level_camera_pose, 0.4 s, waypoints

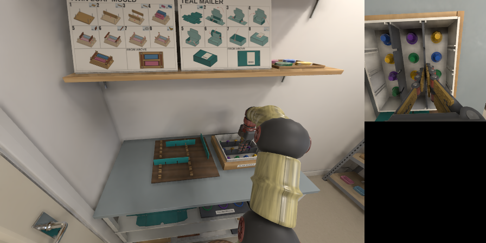R 395 634 604, 0 100 0, 11 0 -99, 4. Base. Camera 707, 0 56 83, 100 0 0
R599658401500600500511500401004 B500500500

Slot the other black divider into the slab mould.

R599658401500600500511500401019 B501500500
